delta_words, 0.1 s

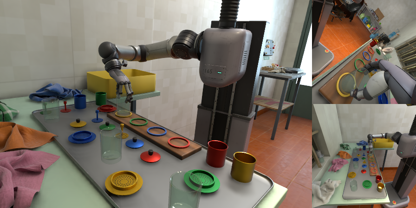R -116 235 801, 0 100 0, 68 0 -74, 50, tips 13 8 105, 20 71 105, 5 70 105, -8 36 47. Base. Camera 327, 2 30 95, 100 -6 0

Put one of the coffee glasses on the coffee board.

R down 1 close 15t501518498i499492499m500490498r500500500 B500500500
